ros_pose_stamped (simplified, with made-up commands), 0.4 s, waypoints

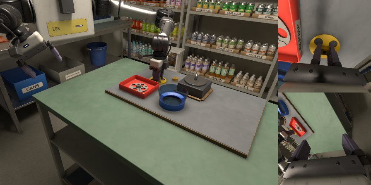R 421 -235 203, 20 39 -90, -26 -86 -44, 94. L 501 258 40, 0 0 -100, -25 97 0, 21. Base. Camera 1090 -397 468, -64 57 -51, 66 75 2
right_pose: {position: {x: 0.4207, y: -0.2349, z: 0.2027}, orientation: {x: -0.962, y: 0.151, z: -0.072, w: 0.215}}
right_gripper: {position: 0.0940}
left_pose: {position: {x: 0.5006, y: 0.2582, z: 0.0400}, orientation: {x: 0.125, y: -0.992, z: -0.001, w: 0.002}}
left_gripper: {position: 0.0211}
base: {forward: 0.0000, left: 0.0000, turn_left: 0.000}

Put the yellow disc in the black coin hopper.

left_pose: {position: {x: 0.5114, y: 0.2608, z: 0.1226}, orientation: {x: 0.338, y: -0.941, z: 0.000, w: 0.001}}
left_gripper: {position: 0.0141}
base: {forward: 0.0000, left: -0.0001, turn_left: 0.000}
